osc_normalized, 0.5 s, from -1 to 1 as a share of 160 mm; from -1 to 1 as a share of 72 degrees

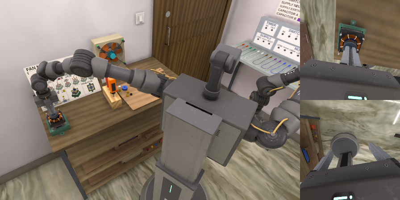R 342 -179 914, 0 0 -100, 0 -100 0, 110. L -285 758 957, -1 -2 -100, 93 -37 0, 8. Base. Camera -587 -133 1762, 61 42 -67, 58 -81 2

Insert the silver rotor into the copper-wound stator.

[0.000, 0.000, 0.000, 0.000, 0.000, 0.000, -1.00, 0.001, 0.001, -0.064, 0.000, 0.000, 0.000, 1.00, 0.000, 0.000, 0.000]
